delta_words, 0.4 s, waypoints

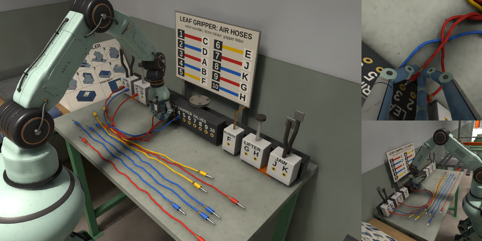R -81 694 1094, 11 99 -12, -81 16 56, 5, tips 0 -16 146, 1 5 145, -9 6 144. Base. Camera 752, 0 54 84, 100 0 0

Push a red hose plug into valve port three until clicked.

R right 2 ccw 1 tipleft 1 close 5t500515493i486488488m513493492 B500500500
